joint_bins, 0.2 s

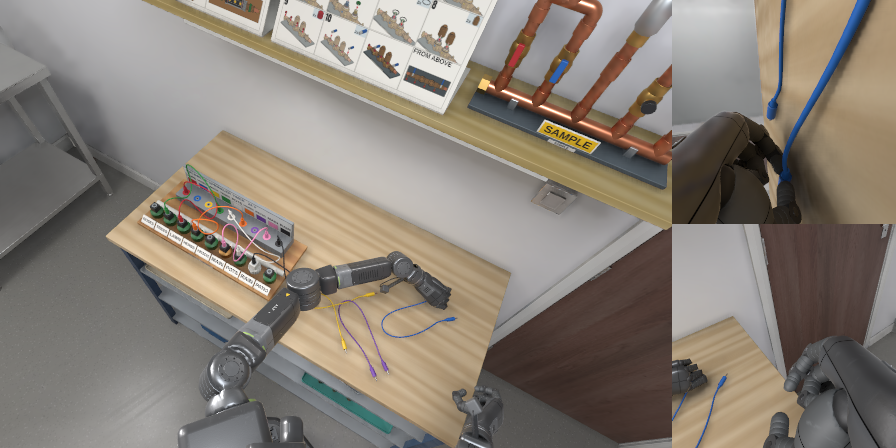R joints 74 12 -33 101 41 -93 77, 573 12 1083, 12 67 -73, 98 -18 0, 12, tips 17 28 106, 18 66 108, 6 43 74, -10 40 66, -22 39 59. L joints 74 38 -57 50 108 -45 -111, 749 304 867, 75 5 -66, -12 99 -6, 1, tips 18 -35 106, 19 -57 108, 7 -43 68, -10 -40 61, -21 -40 55. Torso joints 219. Base. Camera 116 -18 2035, 28 49 -83, 93 -35 10

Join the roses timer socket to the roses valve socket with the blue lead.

128 128 128 128 128 128 128 32 128 128 128 128 128 128 128 128 128 128 128 128 128 128 128 133 131 126 136 123 127 141 0 128 126 128 128 129 127 128 128 126 128 128 127 127 128 127 128 128 128 128
